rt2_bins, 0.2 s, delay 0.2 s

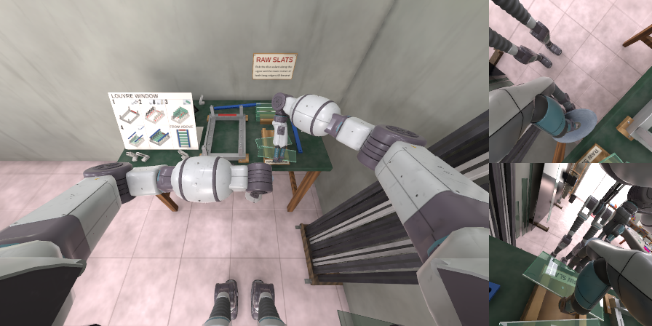R 667 -175 52, 1 2 -100, -99 17 0, 69, tips 22 14 153, 33 103 155, 9 103 154. L 480 -59 76, 78 -25 -57, 55 -17 82, 0, tips 18 -46 153, 33 -66 154, 5 -64 153. Base. Head 0 54. Camera 118 0 726, 58 0 -81, 0 -100 0

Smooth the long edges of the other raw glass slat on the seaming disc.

0 128 127 122 128 128 128 137 127 126 129 129 129 129 127 129 129 128 128 128 128 128 128 255 128 128 128 128 127 129 128 130 126 128 128 128 128 128
